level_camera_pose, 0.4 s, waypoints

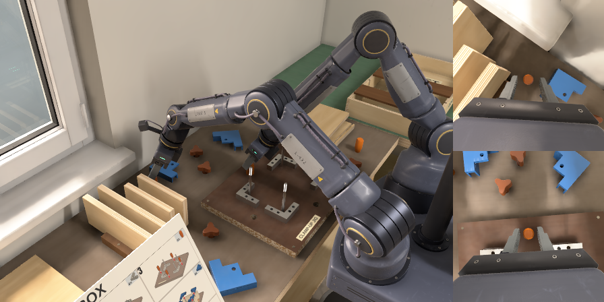R 80 851 1077, -35 90 27, 60 0 80, 37. L -212 842 1020, -44 90 5, 12 0 99, 47. Base. Camera 908, 0 60 80, 100 -1 0
R520713519465590527560500580037 L447710505456590505512500599047 B500500500

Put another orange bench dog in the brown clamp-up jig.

R524699529467591526562500579047 L445719505457590505512500599010
